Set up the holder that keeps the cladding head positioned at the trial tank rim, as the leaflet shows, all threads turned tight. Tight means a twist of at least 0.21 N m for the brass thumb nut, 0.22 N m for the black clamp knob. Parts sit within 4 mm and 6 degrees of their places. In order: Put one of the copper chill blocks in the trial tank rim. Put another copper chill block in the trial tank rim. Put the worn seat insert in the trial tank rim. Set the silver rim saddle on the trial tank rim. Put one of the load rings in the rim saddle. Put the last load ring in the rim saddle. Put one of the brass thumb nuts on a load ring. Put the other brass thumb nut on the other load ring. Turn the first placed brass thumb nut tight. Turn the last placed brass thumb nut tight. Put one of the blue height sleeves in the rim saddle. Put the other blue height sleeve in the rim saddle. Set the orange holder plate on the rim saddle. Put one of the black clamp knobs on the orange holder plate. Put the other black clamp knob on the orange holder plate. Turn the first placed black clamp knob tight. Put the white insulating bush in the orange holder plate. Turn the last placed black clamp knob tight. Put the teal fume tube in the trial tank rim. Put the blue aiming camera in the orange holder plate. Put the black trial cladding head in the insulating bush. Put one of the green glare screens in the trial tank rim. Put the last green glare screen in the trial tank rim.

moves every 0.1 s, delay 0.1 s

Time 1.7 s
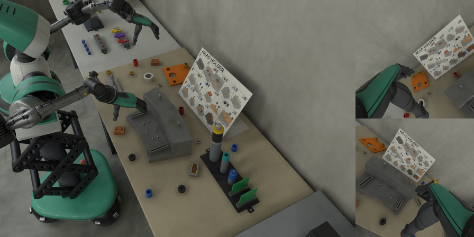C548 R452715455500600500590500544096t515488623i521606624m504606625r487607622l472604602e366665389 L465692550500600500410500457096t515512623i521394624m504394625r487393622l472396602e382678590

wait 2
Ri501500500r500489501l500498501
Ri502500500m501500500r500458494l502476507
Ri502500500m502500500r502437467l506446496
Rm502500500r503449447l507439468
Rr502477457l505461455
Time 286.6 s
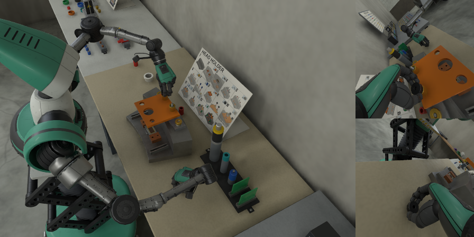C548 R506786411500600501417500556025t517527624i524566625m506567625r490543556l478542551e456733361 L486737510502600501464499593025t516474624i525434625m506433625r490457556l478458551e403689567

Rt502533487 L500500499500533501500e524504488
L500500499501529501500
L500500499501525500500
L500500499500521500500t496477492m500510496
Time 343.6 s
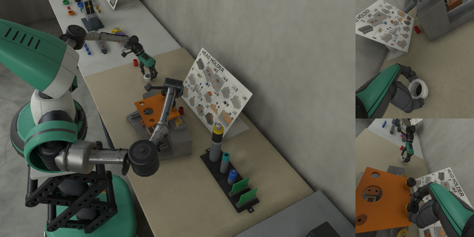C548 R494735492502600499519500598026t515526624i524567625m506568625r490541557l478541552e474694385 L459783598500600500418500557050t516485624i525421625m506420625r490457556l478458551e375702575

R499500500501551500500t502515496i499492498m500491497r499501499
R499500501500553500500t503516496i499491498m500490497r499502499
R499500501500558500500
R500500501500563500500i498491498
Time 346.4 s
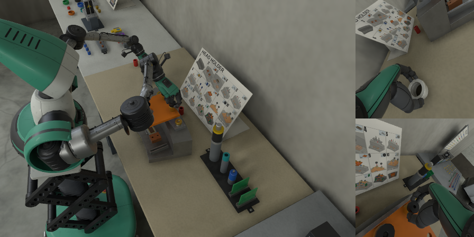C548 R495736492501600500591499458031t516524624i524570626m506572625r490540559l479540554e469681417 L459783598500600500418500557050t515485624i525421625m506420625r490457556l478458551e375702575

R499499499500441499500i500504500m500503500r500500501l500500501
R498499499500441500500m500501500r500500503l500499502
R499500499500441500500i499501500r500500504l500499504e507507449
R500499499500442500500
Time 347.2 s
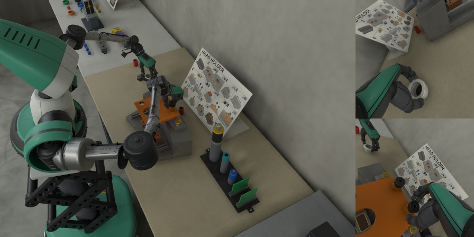C548 R494736491503600499541500591038t515520624i523573626m507573625r490540565l478539559e473687385 L459783597500600500418500557050t515485624i525421625m506420625r490457556l478458551e375702575

R502499500500451501500t500505500i500495500
R502500499500450501500i500495500e504532519
R500501499500456501500t500505500i500495500
R500501499501472501500t500500499i500499500m500499500
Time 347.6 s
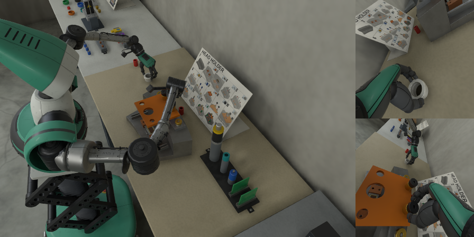C548 R494735491502600500476501597031t515525624i524569626m507573625r490540566l478539560e474698390 L459783598500600500418500557050t515485624i525421625m506420625r490457556l478458551e375702575

R500500500500487500500t501507498i500496499m500495499r500500499l501500499
Rt501518495i499491497m499490497r500500497l501500497
R500500500500499500500
Rt501518495i499491497r500500497l501500497
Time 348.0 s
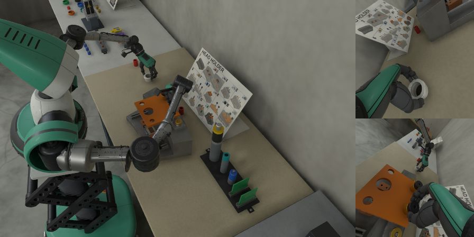C548 R494736491502600500465501594026t516527624i524567625m506570625r491540563l479539557e474699393 L459783598500600500418500557050t515485624i525421625m506420625r490457556l478458551e375702575

Rt501519495i499491498m500492498r500500497l501500498
R500499500500503500500t501521493i498490497m500491497l500500498
R500499501500519500500t502525491i498488496m500489496r500500497l500500498
R500499501500539500500t502527490i498486496m500487495l500500498
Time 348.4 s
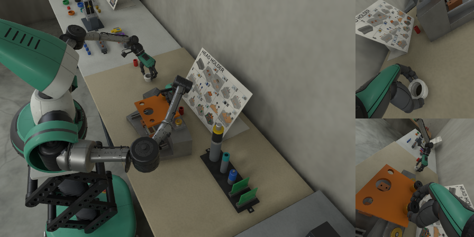C548 R494736491502600500474501596025t516528624i524566625m506570625r491540560l479539555e474698391 L459783598500600500418500557050t515485624i525421625m506420625r490457556l478458551e375702575

R500499501501550500500t502530488i498485495m500486494r499501497l500501498
R500499501501550500500t502531487i498484495m500485494l500501498e497474486
R500499501501545500500
R500499501501541500500r500501499l500501499
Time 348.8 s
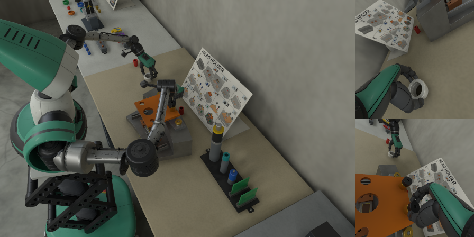C548 R494736492502600500539500592024t515529623i525566625m507570625r490541557l479540552e473690385 L459783598501600500418500557050t515485624i525421625m506420625r490457556l478458551e375702575

R500499501501536500500
R501499501500532500500
R501499500500527500500t504529488i497486495r500501499l500501499
R501499500500523500500e499490515
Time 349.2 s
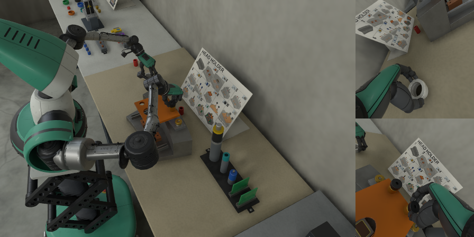C548 R494736492502600500575498566024t514529623i525565625m507570625r490542557l478541552e473686389 L459783598500600500418500557050t515485624i525421625m506420625r490457556l478458551e375702575

R501499500500519500500t505528489i497487496m499485495r500501499
R501499499500516500500
R501499499500511500500
Rt503527490m499486495r499501500
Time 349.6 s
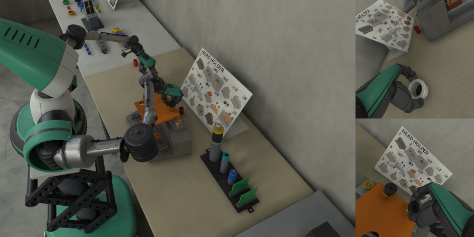C548 R494736492502600500588498547024t516529623i524566625m507570625r490542556l478542551e473684394 L459783598500600500418500557050t515485624i525421625m506420625r490457556l478458551e375702575

hold
hold
R501499499500514500500t503526490m499487495
R502499500500528500500
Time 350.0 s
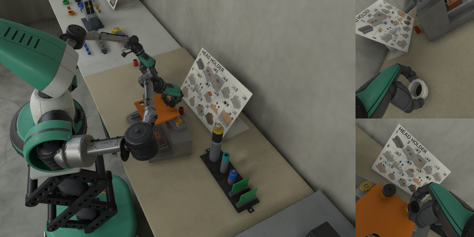C548 R494736492502600500591498541024t516529623i524566625m507570625r489543556l478542551e473683395 L459783598500600500418500557050t515485624i525421625m506420625r490457556l478458551e375702575

R502499500500533500500e497495528
R502499500500530500500t502527490
R501499499500526500500
R501499499500522500500
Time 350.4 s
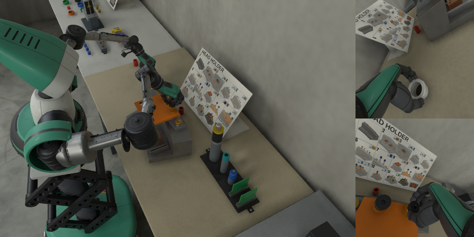C548 R495736493502600501600498501024t516528624i524566625m506570625r489543556l478542551e472682406 L459783598500600500418500557050t515485624i525421625m506420625r490457556l478458551e375702575

R501499499500518501500
R501499498499515501500
R501499498499510500500e497497509
hold
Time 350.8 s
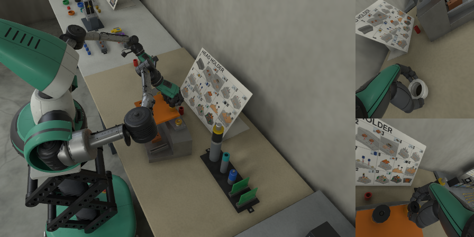C548 R495736493502600500598498480024t515528624i524565625m506570625r489543556l478542551e471683412 L459783598500600500418500557050t515485624i525421625m506420625r490457556l478458551e375702575

R500499498
hold
hold
R501499498500510501500
R501499498500520501500 Lt503465490i497519496m500518496
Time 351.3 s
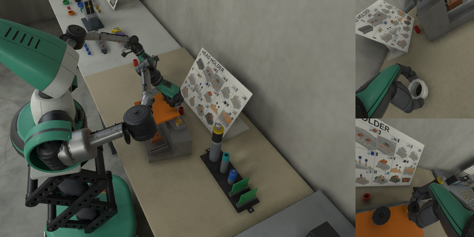C548 R495736493502600500597498475024t515528624i524565625m506570625r489543556l478542551e471682413 L459783598500600500418500557050t515485624i525421625m506420625r490457556l478458551e375702575

R501499498500523500500
R501499498500521500500
R500499497500518500500e494497515
R500499497500515501500e493491513
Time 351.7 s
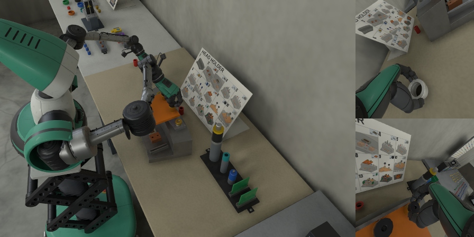C548 R495736493502600501585498448024t514528624i524565625m506570625r489543556l478542551e469683420 L459783598500600500418500557050t515485624i524421625m506420625r490457556l478458551e375702575

R500499497500509501500
hold
R499499497500501500500
Rt505526490i497489496
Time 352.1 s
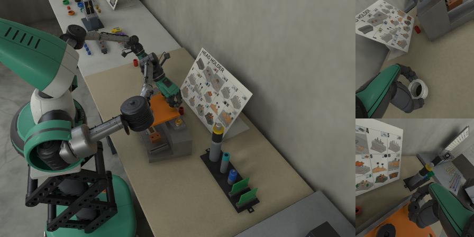C548 R495736493502600501581499442024t514528623i524565625m506570625r489543556l478542551e467682422 L459783598500600500418500557050t515485624i524421625m506420625r490457556l478458551e375702575

hold
R500499497499506501500
R500499497500516501500
R499499497500522501500t506528490i498488496
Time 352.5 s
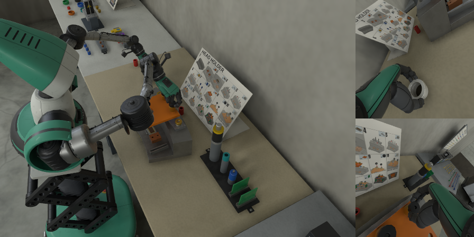C548 R496736493502600500575499434024t514528623i523565625m506570625r489543556l478542551e467683425 L459783598500600500418500557050t515485624i524421625m506420625r490457556l478458551e375702575

R499499497500522501500
R499499497500520500500e493504515
R498499497500518500500e493501513
R498499497500513501500
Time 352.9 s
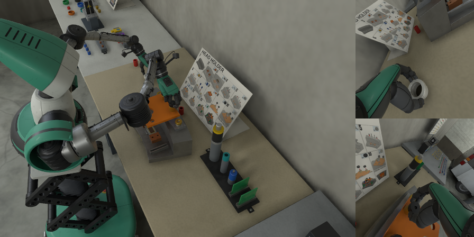C548 R496736493503600501555499416024t513528624i524564624m507570625r489543556l478542551e464684431 L459783598500600500418500557050t515485624i524421625m506420625r490457556l478458551e375702575

hold
Rt508527490i498490497m499486495
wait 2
Rt504514496i499495498m500493497
Rt499500500i499500500m500499500
Rt499499500i500501500m500501500
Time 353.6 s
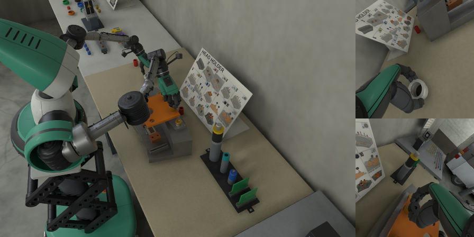C548 R496736493502600501550500414024t513527624i524564625m507570625r489543556l478542551e463685432 L459783598500600500418500557050t515485624i524421625m506420625r490457556l478458551e375702575

Rt500499500i500502500m500502500
Rt500500499i500501500m500503500
R499500499t500499499i500502499m500503500
Rt500494500i499507500m500505500r500498503l501498502
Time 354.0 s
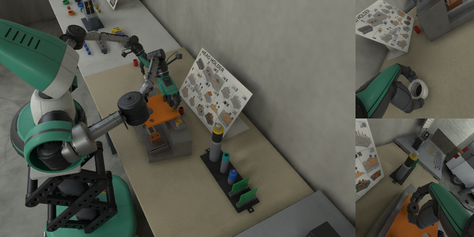C548 R496735492502600501550500413030t513524624i524567625m507572625r489543556l478542551e463685432 L459783597500600500418500557050t515485624i524421625m506420625r490457556l478458551e375702575

Rt501494500i499508500m500503500r501497504l500499503
Rt501496501i500506501m499500501r500498506l501498506
Rt501499501i500502501l500499504
Rr500500503
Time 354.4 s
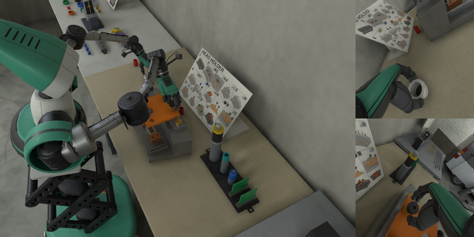C548 R496735492501600501550500413041t514518624i524575625m506575625r490540561l478540555e463685431 L459783598500600500418500557050t515485624i524421625m506420625r490457556l478458551e375702575

R500500500t501501500r500500502l500500502
R500500500499487500500r500500502e503493491
R499500500499465500500r500500502
R499499500499447499500r500500502l501500501
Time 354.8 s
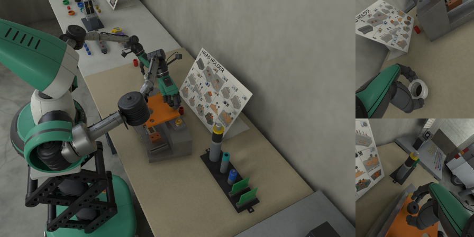C548 R496736492501600500560499420040t515519624i524574626m506574626r490540564l478540558e465682427 L459783598500600500418500557050t515485624i524421625m506420625r490457556l478458551e375702575

R499500499500440500500
R499499499500439500500
R498499499500439500500l500499501
R498499500500450500500
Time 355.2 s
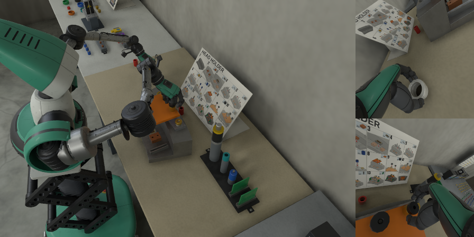C548 R495736492502600500599498489040t515519624i524574626m506574626r490540566l479540559e471680407 L459783598500600500418500557050t515485624i524421625m506420625r490457556l478458551e375702575

R499499499500469500500
R500500500501487500500t500505500i500494500m500494500
Rt500511500i500488500m500489500
Rt500505499i500497499m500497499
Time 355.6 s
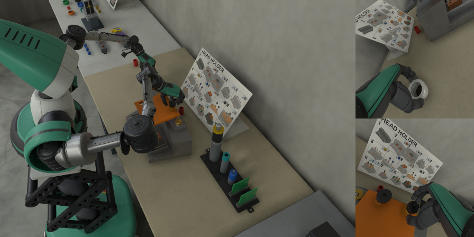C548 R495736492502600500596498528034t515522624i524571626m506571626r490540566l478539560e473681399 L459783597500600500418500557050t515485624i524421625m506420625r490457556l478458551e375702575

Rt501516496i499493498m500493497r500500498l501501498
Rt503528490i498488496m500488494r500500497
R500499500500500500500t504535486i498483495m500483493l501500497
Rr500500497l501500497
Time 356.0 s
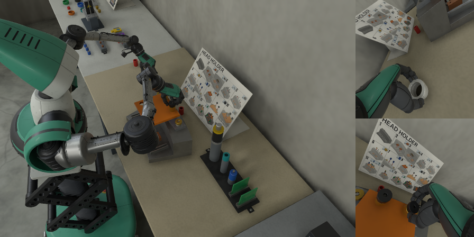C548 R495736492502600500596498528026t515526624i523567625m506568625r490540564l479539558e473681399 L459783598500600500418500557050t515485624i524421625m506420625r490457556l478458551e375702575

Rt503531488i498485495m499484494r500500497
Rt502524493i498489497m499488496l500500498
Rt502527491i498487496m499486495r500500497l500500498
Rt502523493i498489497m500488496l500500498
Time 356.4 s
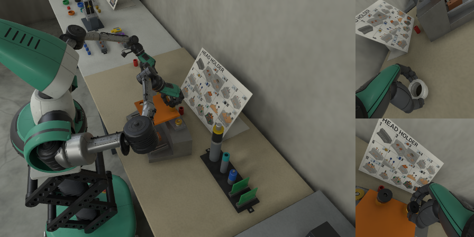C548 R495736492502600500596498528025t515526624i524567625m505568625r490540561l479539555e473681399 L459783598500600500418500557050t515485624i524421625m506420625r490457556l478458551e375702575

Ri499490497m500489496r500501497l500501498
Rt501522493l500501498
Ri499491497m500490496r500501498
Rr500501499l500501499
R501499500500502500500 Lt502464490i498519497
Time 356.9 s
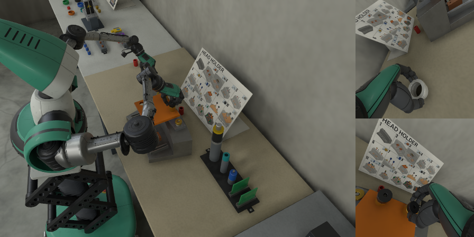C548 R495736492502600500596498528026t515526624i524566625m505568625r490541557l478540552e473681399 L459783598500600500418500557050t515485624i524421625m506420625r490457556l478458551e375702575

R501499500500511500500t502527491i498489497m500487495r500501499l500501499
R501499500500521500500t503530489i497487496m500485494r499501499
R501499499500525500500t504533487i497485496m500484494r499501499
R501499499500523500500i497486496m500483493
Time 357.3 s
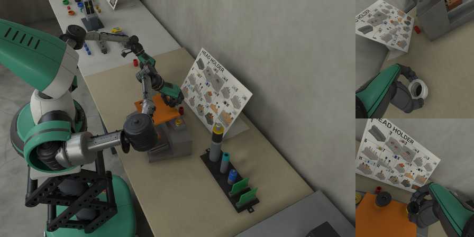C548 R495736493502600500600498510025t513527624i524565625m506568625r490542556l478542551e472681405 L459783598500600500418500557050t515485624i524421626m506420625r490457556l478458551e375702575

R501499498500520500500i498487496r500501500
R501499497500518500500t509531488i498489496m499483493
R500499497499515500500t511529490i498491497m498484494e496497514
R500499497499513500500t512527491m498484494
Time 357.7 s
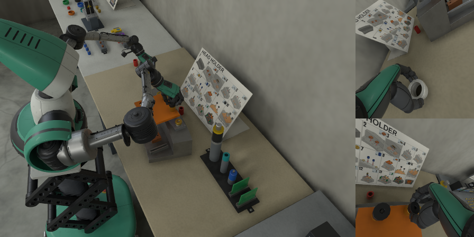C548 R495736493502600501599498484024t509527623i524564624m507569625r490543556l478542551e471681411 L459783598501600500418500557050t515485624i524421626m506420625r490457556l478458551e375702575

Rt512526492i498493498m498485494
R500500497500504500500t512525492
Rt512524492m500486494
Rm500487495
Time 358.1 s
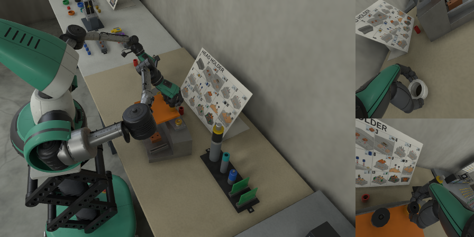C548 R495736492502600500597498475025t511527624i524565625m506568625r490543556l478542551e470681413 L459783598501600500418500557050t514485624i524421626m506420625r490457556l478458551e375702575

Lt503465491i498518497m500518495
R500499499t506512497i499496499m499494498
R500497499t499500500i500499500m499500500
R500496499t499499500i500501500m500501500
R500496499t500499500i500501500m500502500
R500497500t500499500i500502500m500502500
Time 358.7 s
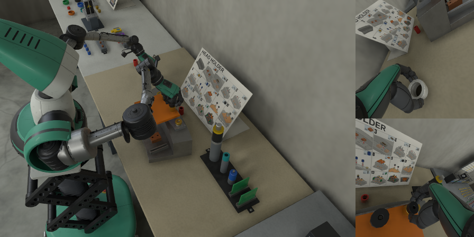C548 R495735492502600500597498475029t511524624i524567625m506569625r490543556l478542551e470681413 L459783598500600500418500557050t514485624i524421626m506420625r490457556l478458551e375702575

Rt500498500i500502500m500503500
Rt502492500i499508500m500508500r500498503l500499503
Rt503493500m501506500r500497504
Rt503495500m501503500r500498506l501498506
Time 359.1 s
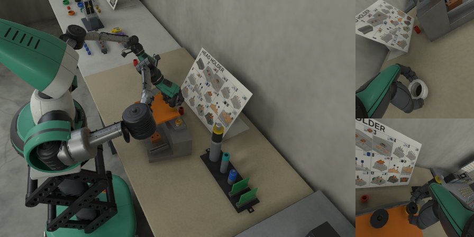C548 R495734492502600500597498475039t512519624i524572625m506575625r490542558l478541552e470680413 L459783598500600500418500557050t514485624i524421626m506420625r490457556l478458551e375702575

Rt502499500i500502500l501500504
R499497499l500500503 L500498500
R500493499r500500502l500500502 L500495500t504465490
R500488500r500500502 L500491500
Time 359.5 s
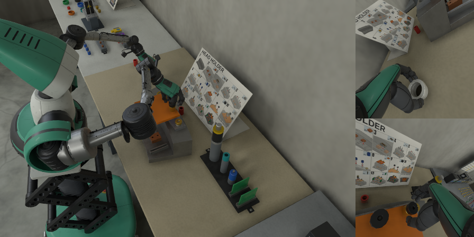C548 R495734492502600500597498475044t514517624i524576625m506576625r490540563l478540557e470680413 L459783598500600500418500557050t514485624i524421626m506420625r490457556l478458551e375702575

R501484499t501499500i500503500m500502500r500500502 L500487499
R505480495r500500502l501500501 L500480498
R512478488500499500500i500502500 L500473497
R522481479500498501500t500499500 L500466492500502500500
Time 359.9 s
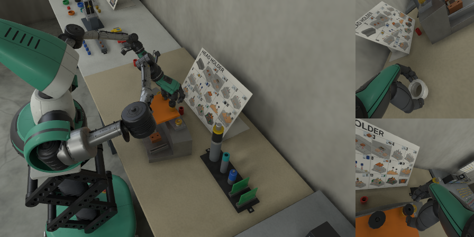C548 R497727491502600500597498475047t515516624i524578625m507578625r490540565l479540559e470677411 L459777597501600500418500557050t515485624i524421626m506420625r490457556l478458551e372700575

R531486470500497501500l500499501e504494468 L502460485500504500500e493496501
R540488461500496500500e504496462 L504454474500508500500e487493500
R545489456500496500500e502498458 L504453463500510500500e489492500
R548491452500496500500e502503458 L505456451500512500500e493496500
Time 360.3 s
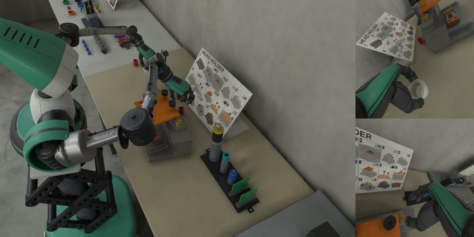C548 R509721478501600500598499479048t515515624i524578625m507578625r490540566l479539560e471676396 L460761590501600501422500563050t515485624i524421626m506420625r490457556l478458551e366698575

R550490451500496500500e500503460 L506460443500513501500e495496501
R551492451500495500500e498505464 L507467437500514501500e500495500
R551495451500495500500e498506469 L508471434499514500500e505495500
R550505451500496500500e498510473 L508477431499514500500e510494502
